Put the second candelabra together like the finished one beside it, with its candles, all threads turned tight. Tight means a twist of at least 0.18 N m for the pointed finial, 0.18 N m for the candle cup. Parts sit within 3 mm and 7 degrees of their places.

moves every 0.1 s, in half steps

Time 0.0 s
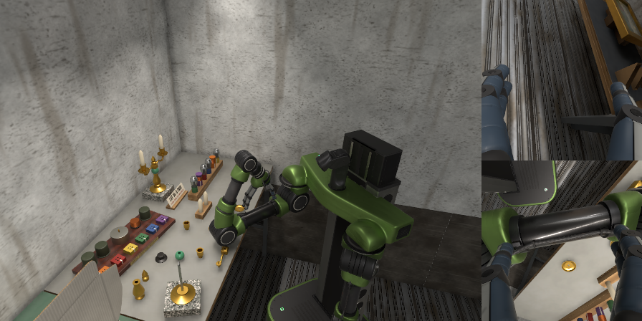C529 R524718541500600500410500457126t500425646i512574647m488574647e484743520 L521860367437556446422458547126t500575645i512426647m488426647e612823463

R501500502 L500498500t500499500i500501500m500501500
L500482500t500491500i500509500m500509500
L501456502t500488500i500512500m500512500
L501420502t500489500i500511500m500511500
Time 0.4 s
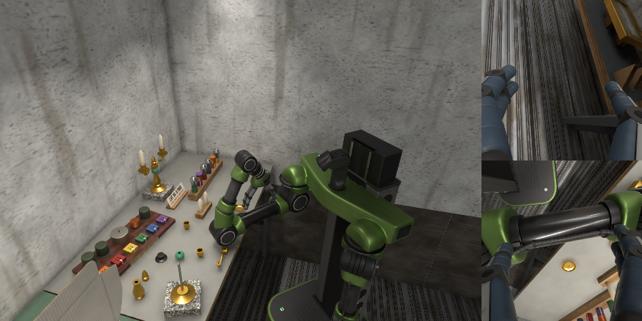C529 R524718540500600500410500457126t500425646i512574647m488574647e484743520 L521857367437556446422458547112t500565646i512436647m488436647e613823463

L501388502t500489500i500511500m500511500
L501366502t500489500i500511500m500511500
L501352502t500489500i500511500m500511500
L501348502t500489500i500511500m500511500
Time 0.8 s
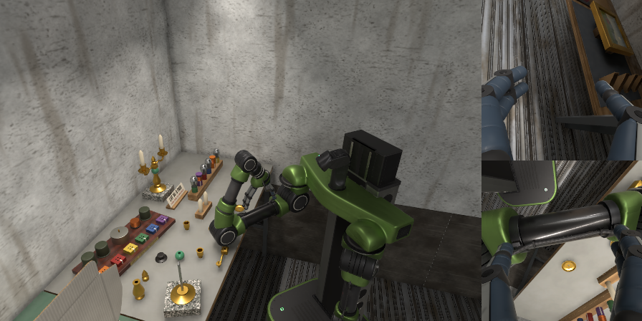C529 R524718541500600500410500457126t500425646i512574647m488574647e484743520 L521837367437556446422458547086t500552646i512449647m488449647e613823463

L501346502t500489500i500511500m500511500
L501346502t500490500i500510500m500510500
L503344500t500492500
L503346500t500498500i500503500m500503500
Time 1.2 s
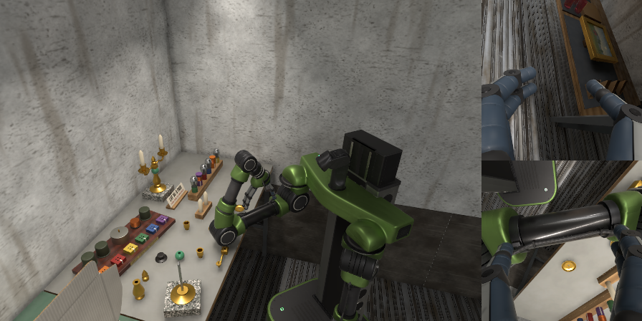C529 R524718541500600500410500457126t500425646i512574647m488574647e484743520 L521814367437556446422458547064t500541646i512460647m488460647e610822459

L503348500t500492499i500506499m500506499
L501364502t500482496i500514498m500514498
L501388502t500501500i500501500m500501500
L501422502i500496501m500496501
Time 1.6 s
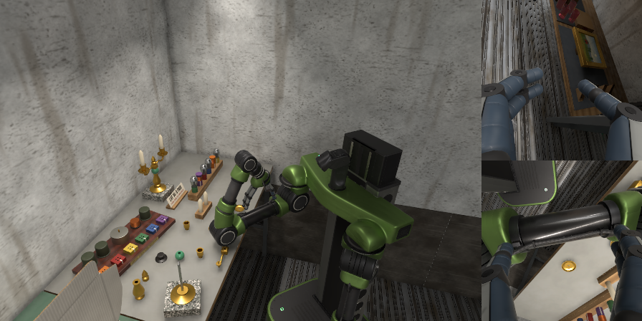C529 R524718541500600500410500457126t500425646i512574647m488574647e484743520 L521794367437556446422458547050t500533645i512466646m488466646e605821450

Li500493501m500493501
Lt500504500
L501492502
hold
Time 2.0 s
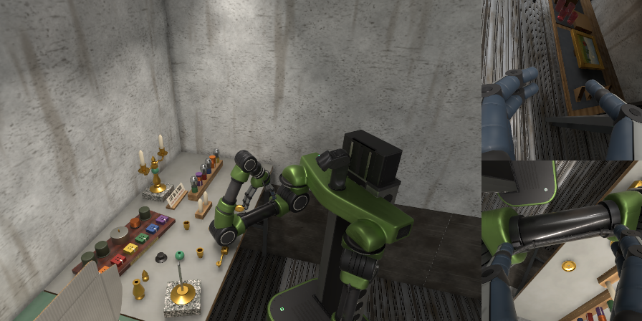C529 R524718541500600500410500457126t500425646i512574647m488574647e484743520 L521790367437556446422458547062t500540645i512461647m488461647e603820447

hold
hold
hold
hold
L501496502
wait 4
R501496502 L501496502
R501492502e500494500 L501492502e500494500
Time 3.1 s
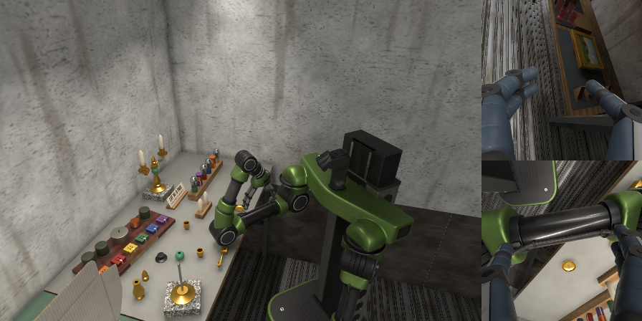C529 R524718541500600500410500457126t500425646i512574647m488574647e484743520 L521790367437556446422458547062t500540645i512461647m488461647e603820447

R501484502e500488500 L501484502e500486500
R501476502e500480500 L501476502e500476500
R503468503e500470500 L501466502e500466500
R503460503e500462500 L501458502e500458500
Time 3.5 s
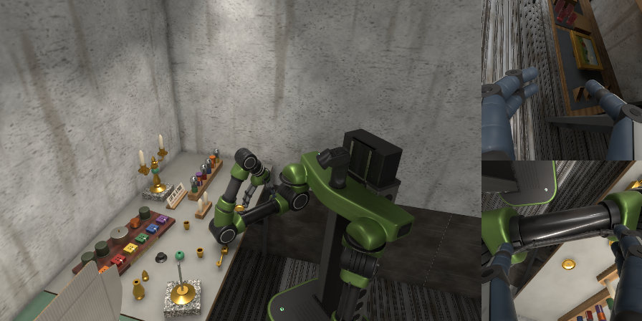C529 R524715540500600500410500457126t500425646i512574647m488574647e483740519 L521787367437556446422458547062t500540645i512461647m488461647e603818447

R501450502e500454500 L501448502e500450500
R501442502e500444500 L501440502e499444498
R501434502e500436500 L500432500e496440495
R501428502e499430498 L500428500e496438493
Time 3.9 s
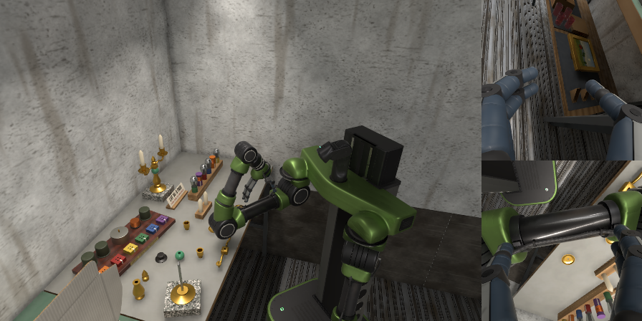C529 R524706541500600500410500457126t500425646i512574647m488574647e483731519 L521778367437556446422458547062t500540645i512461647m488461647e603810446

R501430502e500432500 L501430502e495438494
R501436502e500438500 L501434502e497440497
R503440503e500442500 L501438502e500442500
R503442503e500444500 L501440502e500442500
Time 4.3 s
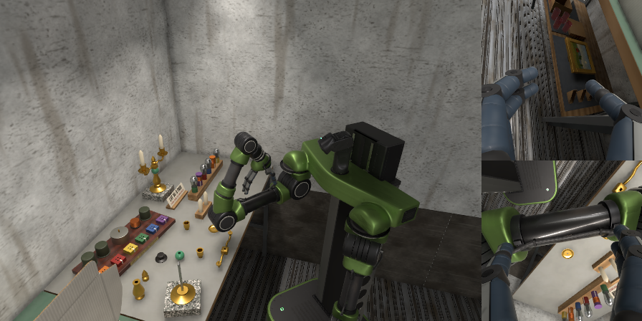C529 R524696540500600500410500457126t500425646i512574647m488574647e483721519 L521768367437556446422458547062t500540645i512461647m488461647e603800446

R501440502e500444500 L501440502e500442500
R501440502e500442500 L501438502e500442500
R501442502e500444500 L501440502e500440500
R501440502e500442500 L501438502e500440500
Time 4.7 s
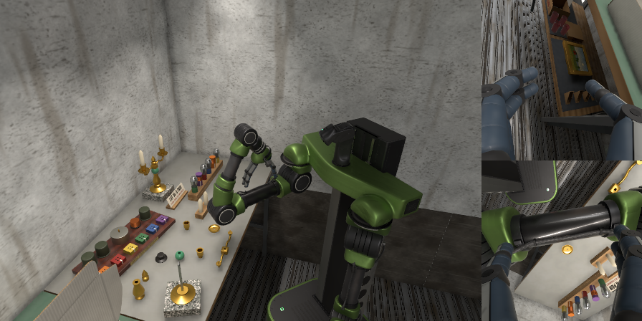C529 R524687540500600500410500457126t500425646i512574647m488574647e483712519 L521759367437556446422458547062t500540645i512461647m488461647e603791446

R501442502e500444500 L501442502e501440502
R501438502e500442500 L501438502e500440500
R503440503e500444500 L501440502e500440500
R503442503e500444500 L501440502e500440500
